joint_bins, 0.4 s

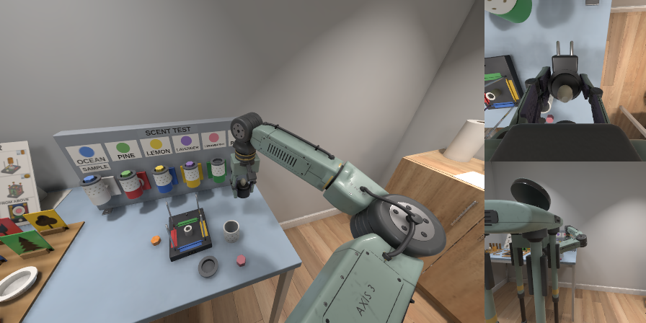R joints 77 103 -71 105 104 -98 35, 678 -173 112, 12 0 -99, -6 -100 -1, 50. Torso joints 544. Base. Camera 242 -28 498, 82 -27 -51, -31 -95 0

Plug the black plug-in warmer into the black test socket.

104 127 117 77 115 128 90 87 129 128 128 128
